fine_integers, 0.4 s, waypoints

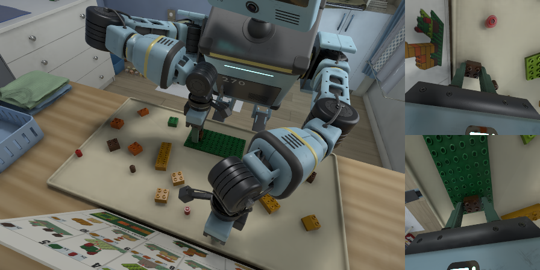R 406 -100 31, 0 -1 -100, 100 1 0, 43. L 677 52 23, -1 -1 -100, -99 11 0, 31. Base. Camera 888 47 552, -67 -18 -72, -32 94 6
40600,-10024,3080,22003,22328,-99,4261,67744,5184,2271,20891,-23330,36,3095,0,0,0

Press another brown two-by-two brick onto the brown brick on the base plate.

42192,-11595,6080,22089,22204,-119,4261,66485,4227,4271,20945,-23294,101,87,-76,32,0
